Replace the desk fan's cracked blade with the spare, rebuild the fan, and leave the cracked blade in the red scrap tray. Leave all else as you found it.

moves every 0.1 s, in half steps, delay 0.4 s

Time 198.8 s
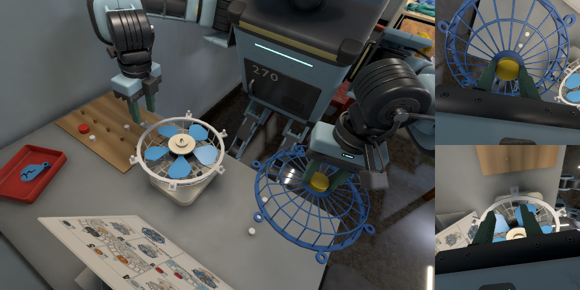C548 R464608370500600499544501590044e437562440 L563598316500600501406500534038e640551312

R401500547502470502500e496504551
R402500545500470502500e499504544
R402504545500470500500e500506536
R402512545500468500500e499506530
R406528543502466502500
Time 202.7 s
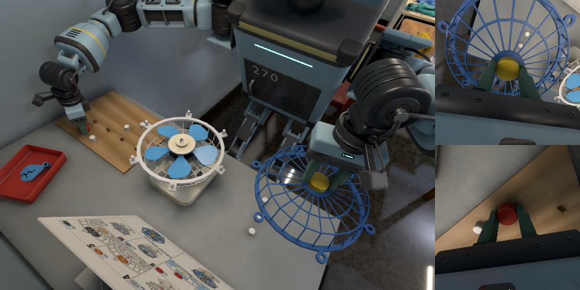C548 R402659400500600500448500585032e435582466 L563598316500600501406500534038e640552312

R504392498500470500500
R513394494500468498500e500464502
R527398487500466498500e499464494
R548412477502464500500e501470490
R567428468502464500500
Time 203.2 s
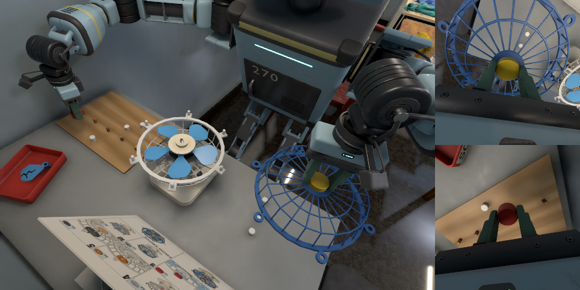C548 R402638399499600500433500574032e434576469 L563598316500600501406500534038e640552312

R582450461500466500500
R592472458500466500500
R598486455500468498500
R601494452500470498500
R601500452500472498500e501490456
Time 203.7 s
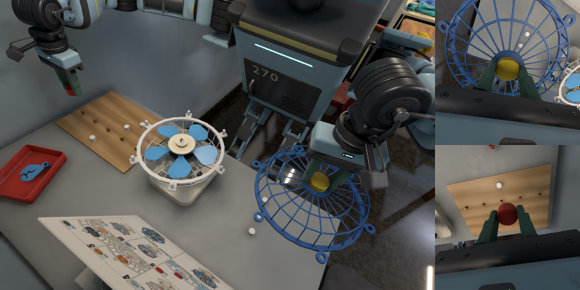C548 R412612395500600500413500549032e435568468 L563597316500600500406500534038e640551312

R599502453500472498500e501486452
R600500455500472500500
R600502455500474500500
R601498452500472500500
R601500452500472498500
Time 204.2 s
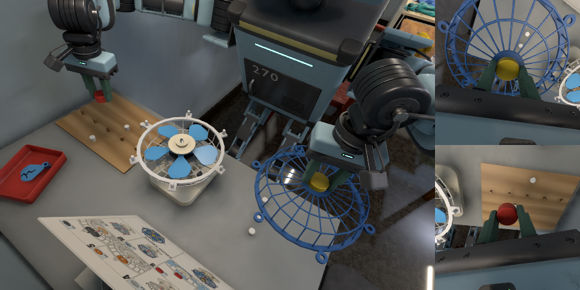C548 R438608383500600500402500521032e434566459 L563598316500600501406500534038e640551312

R602500454500472498500e520488425
R600500455500472500500e526486427
R598500455500472500500e531488420
R594500455498474498500
R571506468500480498500
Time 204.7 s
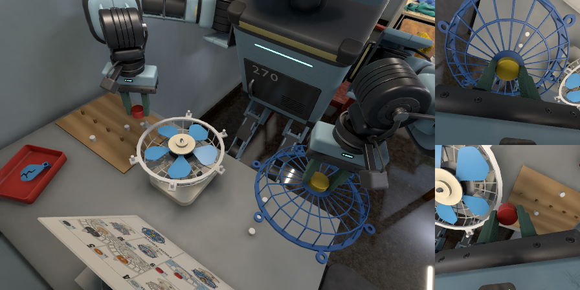C548 R465609370500600500400500495032e437564441 L563597316500600500406500534038e640551312

R542510481500486500500
R519508492500492500500
hold
hold
hold
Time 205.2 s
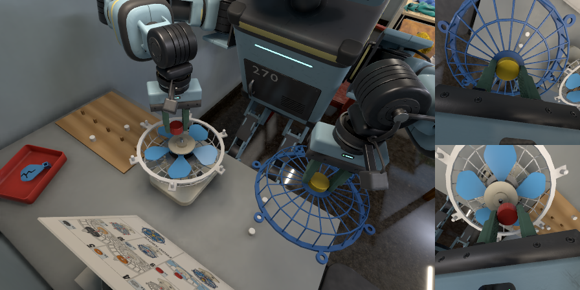C548 R490609359500600500404500472032e445562421 L563598316500600501406500534038e640552312

R498512500
R498522500
R498524502
R498518502
R498516500
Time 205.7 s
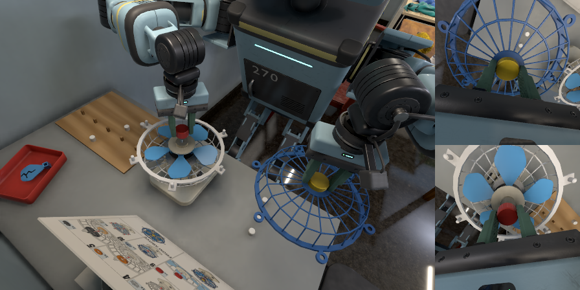C548 R492610358500600500405500468032e446562419 L563598316500600501406500534038e640552312

R500512500
R500508500
hold
hold
R500502502500538500500
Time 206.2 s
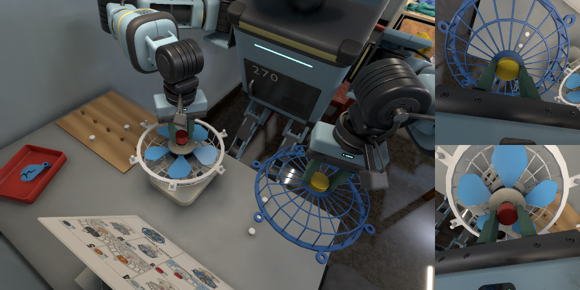C548 R492615358500600500405500468032e445565419 L563598316500600501406500534038e640552312

R500502502500578500500e500490502
R500502502500600500500
R500502500498608500500
R500502500498612500500
R500502502498614498500e500492502
R498502502500614498500
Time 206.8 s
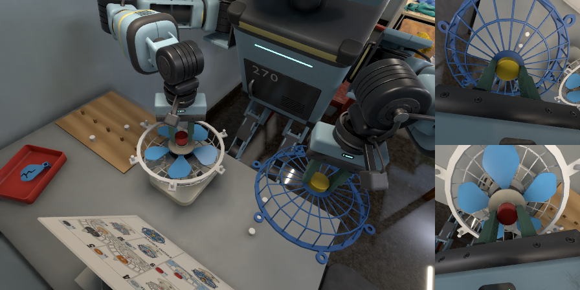C548 R492616358500600500400500495032e446565419 L563598316500600501406500534038e640551312

R498502502500612498500
R498502502498612500500e500486502
R498502502498614500500
R498502502498614500500
R498502502498612500500
